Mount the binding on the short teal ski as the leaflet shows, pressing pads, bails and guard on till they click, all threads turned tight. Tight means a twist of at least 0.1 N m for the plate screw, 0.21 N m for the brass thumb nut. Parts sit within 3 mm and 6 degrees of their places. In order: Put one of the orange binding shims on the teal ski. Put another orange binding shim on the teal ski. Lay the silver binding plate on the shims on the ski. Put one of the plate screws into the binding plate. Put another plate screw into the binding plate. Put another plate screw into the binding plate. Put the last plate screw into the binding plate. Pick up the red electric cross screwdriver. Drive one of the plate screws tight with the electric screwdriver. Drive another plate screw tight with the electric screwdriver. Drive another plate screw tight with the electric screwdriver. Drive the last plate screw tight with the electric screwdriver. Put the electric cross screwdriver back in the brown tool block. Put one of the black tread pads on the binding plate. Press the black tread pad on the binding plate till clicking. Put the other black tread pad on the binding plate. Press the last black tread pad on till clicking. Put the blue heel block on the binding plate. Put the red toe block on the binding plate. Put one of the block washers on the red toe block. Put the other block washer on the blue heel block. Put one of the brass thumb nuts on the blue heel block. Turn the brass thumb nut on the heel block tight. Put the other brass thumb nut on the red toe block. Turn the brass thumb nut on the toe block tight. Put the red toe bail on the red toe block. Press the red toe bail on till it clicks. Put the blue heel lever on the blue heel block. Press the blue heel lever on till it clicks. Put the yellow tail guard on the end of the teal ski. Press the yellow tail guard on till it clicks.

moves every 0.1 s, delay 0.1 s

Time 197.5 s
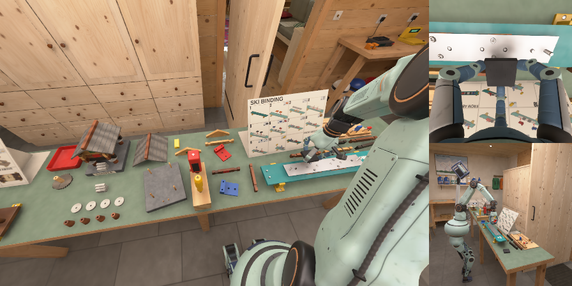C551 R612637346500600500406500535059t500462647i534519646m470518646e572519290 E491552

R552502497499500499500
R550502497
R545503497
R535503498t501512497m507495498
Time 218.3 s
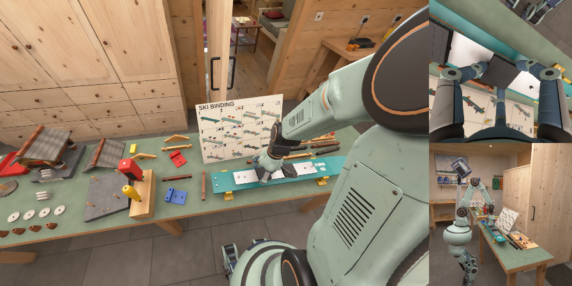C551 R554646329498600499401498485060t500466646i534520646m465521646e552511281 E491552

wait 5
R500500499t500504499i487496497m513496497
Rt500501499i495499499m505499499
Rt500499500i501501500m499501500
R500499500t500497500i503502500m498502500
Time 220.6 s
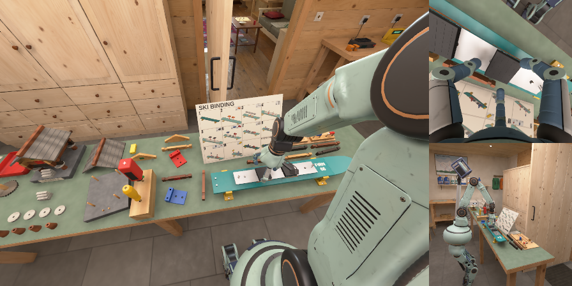C551 R555642332498600499401498485077t500454646i540523646m460523646e552510279 E491552

R507502519
R505505515501500499500
R503507507
R501508502
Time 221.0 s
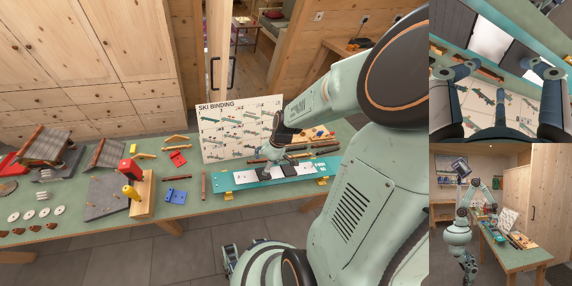C551 R558642339499600500401499485077t500454646i540523646m460523646e553513284 E491552

R500509500
R500512500
R500514500i500499502
R500516501i500499503
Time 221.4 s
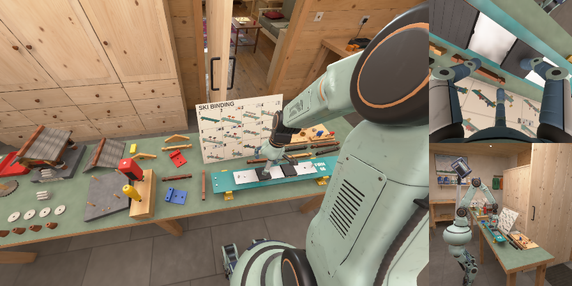C551 R558644340499600498401499485077t500454646i540524644m460523646e553514287 E491552

R500516501i500499505
R501516501i500499506
Ri500500507
Ri500500508
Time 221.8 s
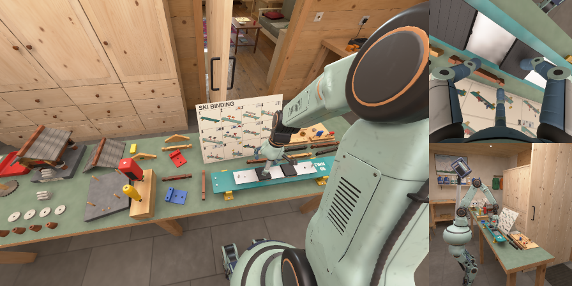C551 R558645340498600496401497485076t500454646i540523642m460523646e554515288 E491552

hold
Ri501500508
Ri501500508
R501516500
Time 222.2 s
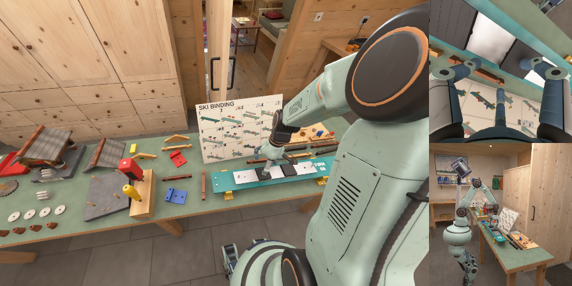C551 R558644340497600495401496485076t500454646i539523644m460523646e554515289 E491552

R501514500i502501508
R501508501i502501507
R501501501
R500494500
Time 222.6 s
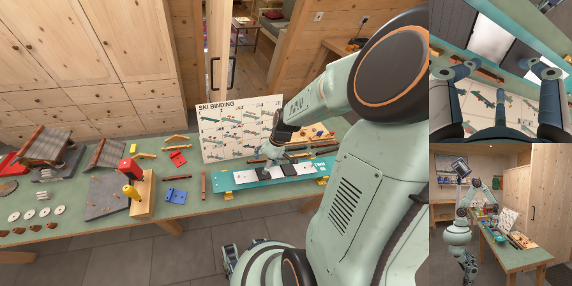C551 R558643340497600495401497485076t500454646i539522649m460523646e554514287 E491552

R498488498t500505500i498498499m504498500
R492486497i497498496
R484489495
R471493492501499499500i499500497
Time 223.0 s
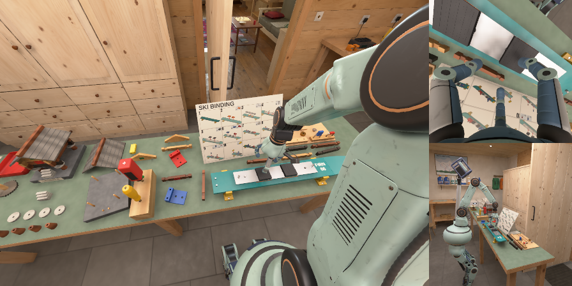C551 R557639339499600499401499485071t500457646i537521650m462522646e552512282 E491552

R459495488
R451496485500499500500
R447496484500499501500
R446498485499498501500
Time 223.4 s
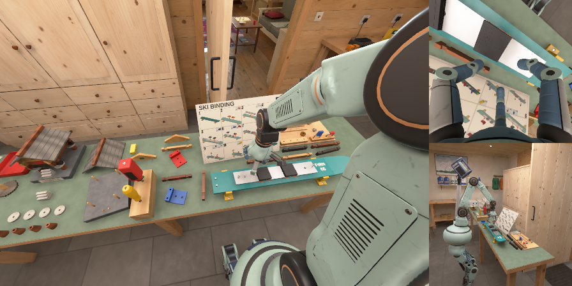C551 R541636335501600500401501484068t500459646i536521647m464521646e548509276 E491552

R445499485
R445501485500499501500
R446503484500499501500
R445506484
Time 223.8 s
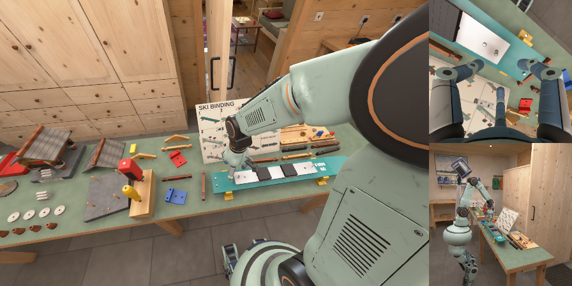C551 R517636328501600500402501482068t500459646i536521647m464521646e542509274 E491552

R445508485499499501500
R445509485
R445508485500498501500
R446508485
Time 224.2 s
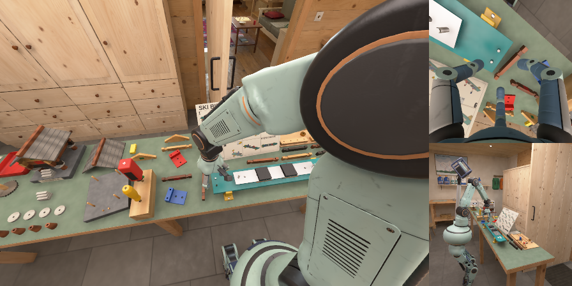C551 R494638321501600500402501480068t500459646i536521647m464521646e533512277 E491552

R445509485
R445510485499499501500
R446510485
R451510486500499501500
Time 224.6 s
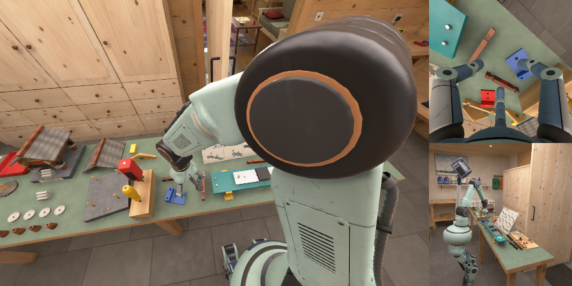C551 R470642314501600500402501478068t500459646i536521647m464521646e520517279 E491552

R457512488
R470513492500499501500
R484512496
R493509499
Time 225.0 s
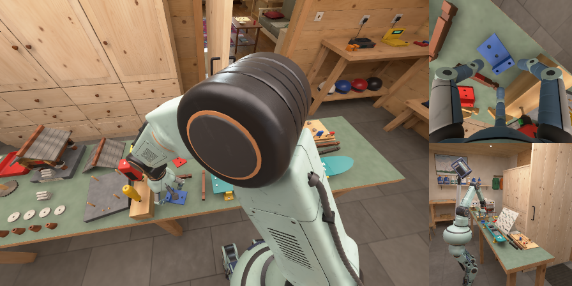C551 R452647309501600500403501477068t500459646i536521647m464521646e508524280 E491552

R499507500
R500504500
R500502500
hold
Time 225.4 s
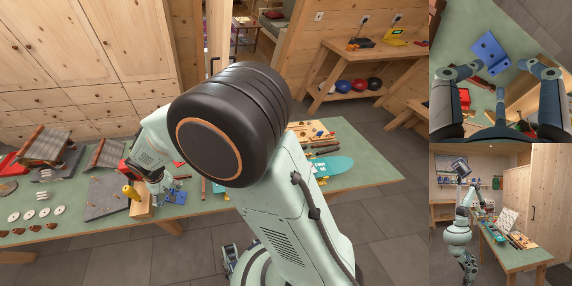C551 R450650309500600500403500477068t500459646i536521647m464521646e505525281 E491552

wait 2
R500502499500498500500t500511501i489494500m510494501
R499504497500496500500
R498506495500493500500t500512500i489494499m510494500
R497508494500491500500t500504499i495497499m505497499
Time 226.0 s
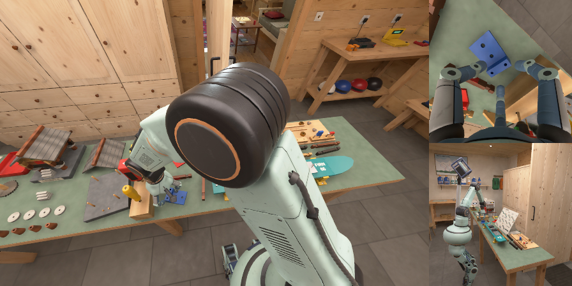C551 R450651308500600500403500474053t500467647i529517647m470518647e505526281 E491552

R498506495500494500500t500511496i487492495m513492495
R499503498500497500500t500504499i495497499m506497498
Rt500511497i488493495m513492495
Rt500496502i505503502m496503502
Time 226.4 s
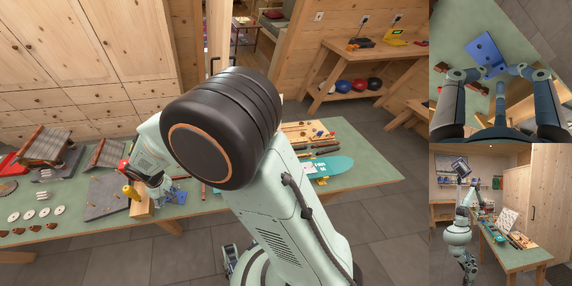C551 R449653306500600500406500466029t500477644i519511644m481511644e503527281 E491552

hold
R500501500
R500505500
R500509500
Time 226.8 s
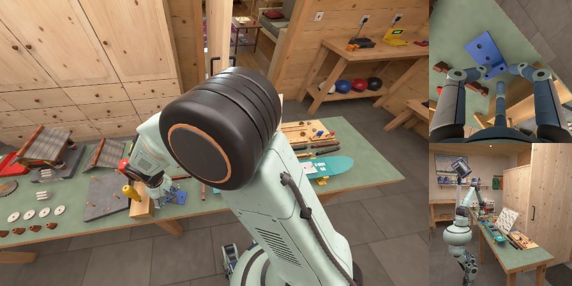C551 R449653306500600500406500465036t500474646i522513646m478513646e503527281 E491552

R500513500
R500515500
R500511500
R500506500
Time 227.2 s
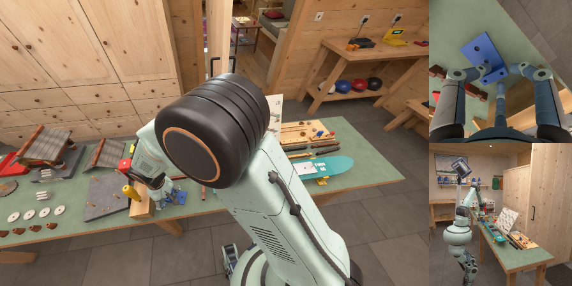C551 R449659307500600500406500465038t500473646i523514646m477514646e501530283 E491552

hold
R500501500
Rt500505500i497498500m503498500
hold
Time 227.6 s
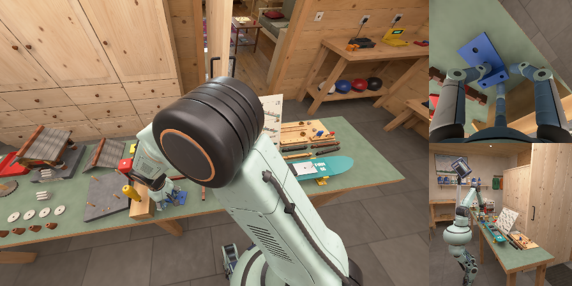C551 R449660307500600500406500465038t500473646i523514646m477514646e500530283 E491552

Rt500505500
Rt500505500i497498500m503498500
Rt500505500i497498500m503498500
Rt500505500
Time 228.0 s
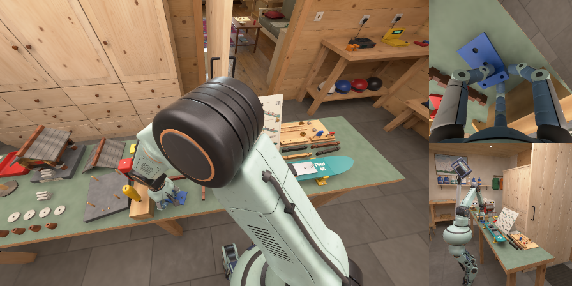C551 R449660306500600500406500465028t500480647i520511646m480512646e500530283 E491552

Rt500505500i497498500m503498500
Rt500499500i497498501m499500501
Rt500501499i499500500m500499500
Rt500509496i491495495m510494495
Rt500517491i481489488m520488488
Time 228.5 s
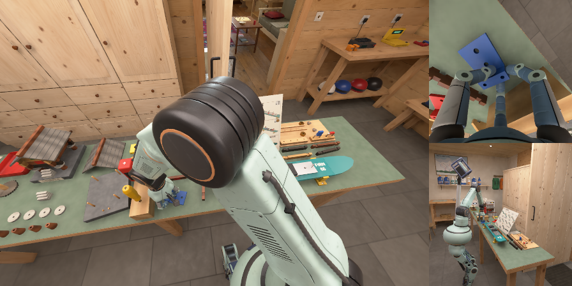C551 R449660307500600500406500465024t500482647i517510647m481511647e500530283 E491552

Rt500521489i476486484m526485483
hold
Ri478487486
hold
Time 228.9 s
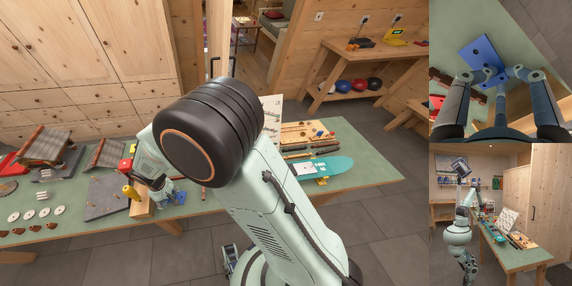C551 R449660306500600500406500465018t500485645i514509645m484510645e500530283 E491552

hold
R500498500
R500494500
R500485500
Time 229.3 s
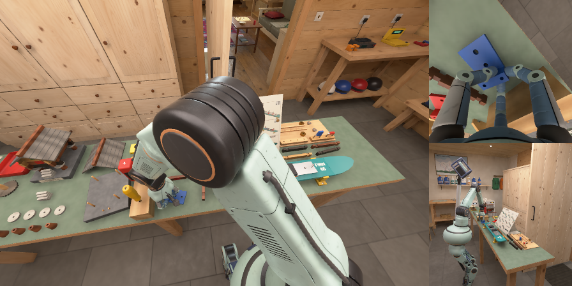C551 R449660307500600500406500465018t500485645i514508645m484510645e500530283 E491552

R500475500
R502468500500502500500
R504466501500504500500i479488487m523484484
R509473502500508500500
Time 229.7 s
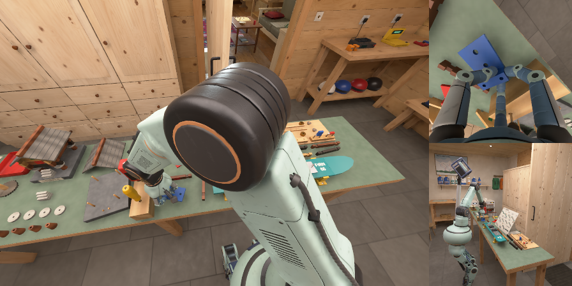C551 R450648307500600500406500467018t500485645i514508645m484510645e505525280 E491552

R513483504499512500500
R517491505499515500500
R520495506500517499500
R521497506500518499500
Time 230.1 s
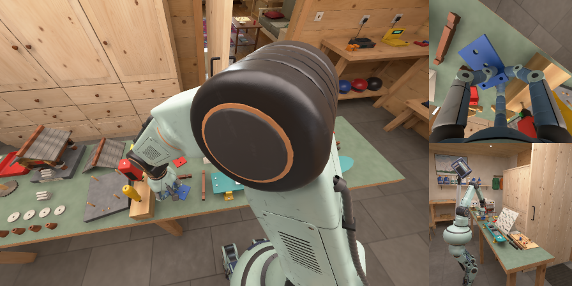C551 R456642308499600499401499486018t500485646i514508645m484510645e512520278 E491552

R520497506500518500500i480489487
R520497505500518500500
R521497505500518499500
R520497505500518499500
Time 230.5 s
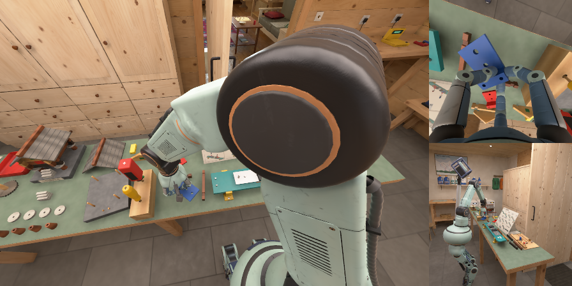C551 R465640311499600499401499513018t500485646i514508645m484510645e517517278 E491552

R520497506500518500500
R521497506500519500500
R521497506500519499500
R520497505499518499500
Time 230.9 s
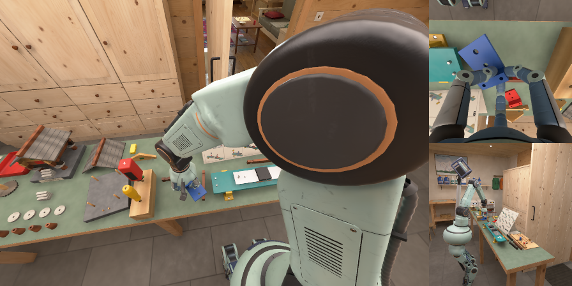C551 R474639313499600500408500540018t500485646i514508645m484510645e523515277 E491552

R520497505499518500500
R520497506500518500500t500520489i481489488m523483484
R521497506500518499500
R521497505500518499500
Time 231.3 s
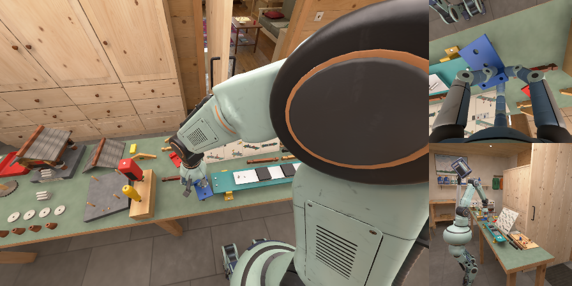C551 R483638316499600499422500563018t500485646i514508645m484510645e528513277 E491552

R520497505500518499500
R520497505500518499500
R520496506500518500500
R520496506500518500500
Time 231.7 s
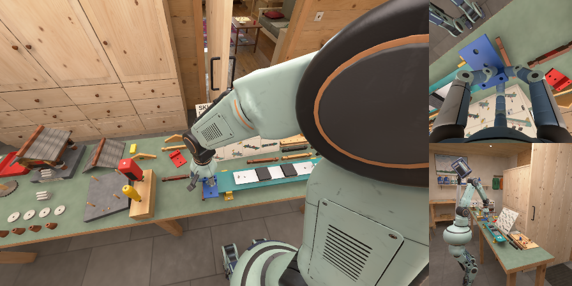C551 R491637318500600499442501582018t500485646i514508645m483510645e532511275 E491552

R520497505500518499500
R520497505500518499500
R520497506500518499500
R521497506500518500500
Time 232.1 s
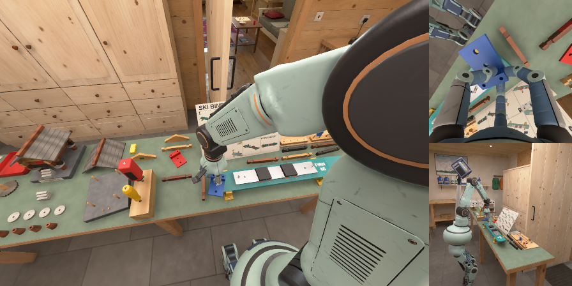C551 R500635320499600499466501594018t500485646i514508645m483510645e537510274 E491552

R521497505499518500500
R520497505499518499500
R520497506500518499500
R520497506500518499500i481490489m523483483
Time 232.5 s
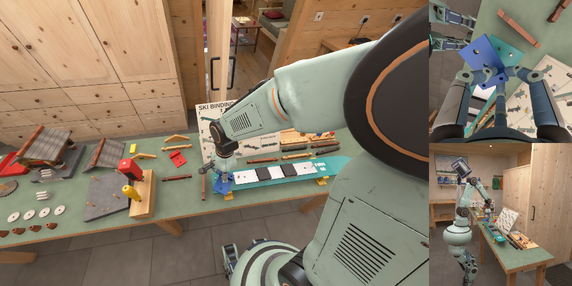C551 R509634323499600498493502600018t500485646i514508645m483510645e540509273 E491552

R521497505500519499500
R521497505500519499500
R520498505500518499500
R520499504500518499500
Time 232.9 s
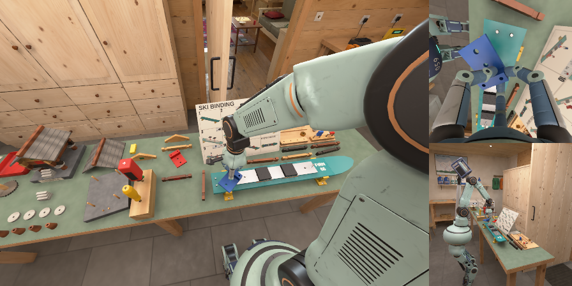C551 R518633325499600498521502598018t500485646i513509645m483510645e543508271 E491552

R521500503500518500500
R521501503500518500500
R520502503500518499500
R520502504500518499500
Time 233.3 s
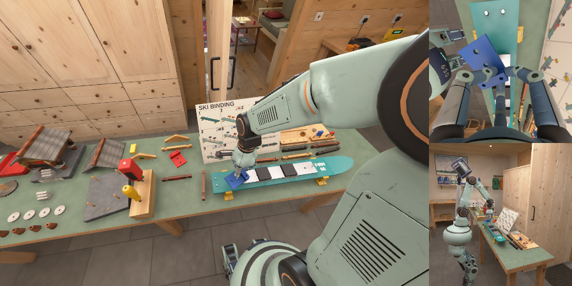C551 R527633327499600498547503588018t500485646i513509645m483510645e546508271 E491552

R521502504499518499500
R520503503499517499500
R519503502500516499500
R515502502500513499500
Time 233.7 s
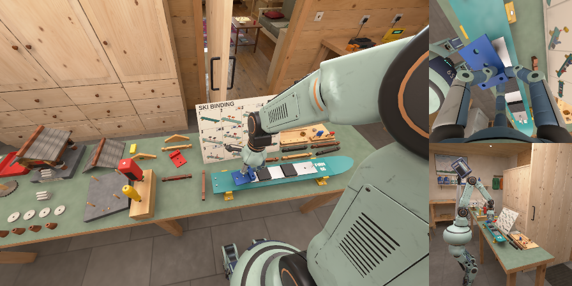C551 R536635328499600497568503573018t500485646i513509645m483510645e547508272 E491552

R511501502500510500500
R507501501500506500500t499520488i482489489m523482483
R504500500500504499500
R502500500
